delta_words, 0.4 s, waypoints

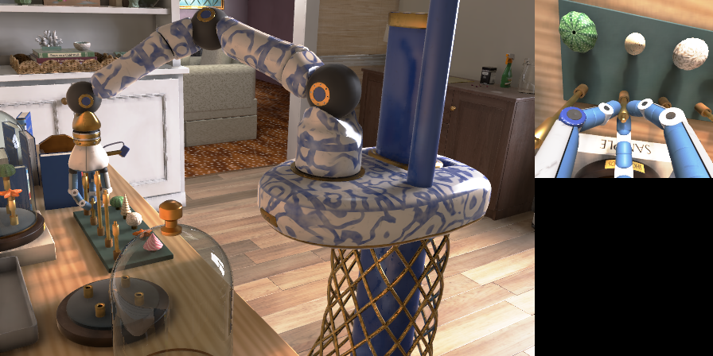R -398 481 1163, 0 100 0, 19 0 -98, 7, tips 0 -13 146, 11 6 146, -9 5 146. Base. Camera 547, 1 33 94, 100 -4 0

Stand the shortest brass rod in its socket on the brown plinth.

R right 25 up 71 near 2 close 7t500512494i485492490m515492490 B500500500
